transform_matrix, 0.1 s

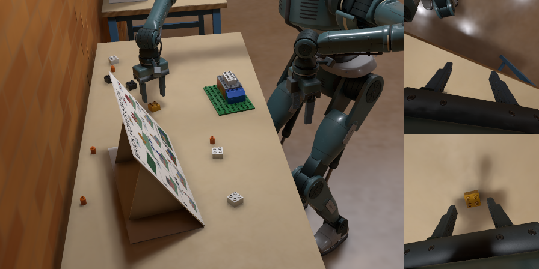R 555 -211 56, 0 0 -100, 100 -2 0, 58. L 356 286 159, 0 -1 -100, 32 95 -1, 71. Base. Camera 1271 1176 977, -45 -69 -58, -82 57 -4
right matrix: 0.020 1.000 0.004 0.555 1.000 -0.020 -0.001 -0.211 -0.001 0.004 -1.000 0.056; gripper: 0.058
left matrix: -0.946 0.323 -0.005 0.356 0.323 0.946 -0.008 0.286 0.002 -0.009 -1.000 0.159; gripper: 0.071
base: 0.000 0.000 0.000

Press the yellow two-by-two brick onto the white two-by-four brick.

left matrix: -0.947 0.321 -0.005 0.364 0.321 0.947 0.000 0.335 0.005 -0.002 -1.000 0.164
